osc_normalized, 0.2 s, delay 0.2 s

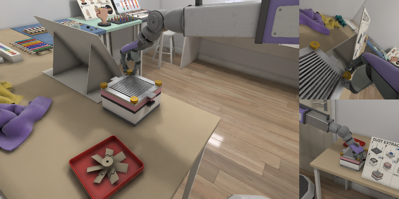R 796 -26 877, 0 0 -100, 100 2 0, 21, tips 15 29 122, 24 65 123, 6 65 123, -9 32 78, -18 32 70. Base. Camera 391 517 1216, 40 -71 -58, -85 -52 5

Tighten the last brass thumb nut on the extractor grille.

[0.000, 0.000, 0.000, 0.000, 0.000, 0.000, 0.96, 0.001, 0.024, -0.015, -0.005, -0.014, -0.006, -0.002, -0.012, -0.006, 0.001, -0.005, -0.016, 0.009, 0.004, -0.016, 0.000, 0.000, 0.000]
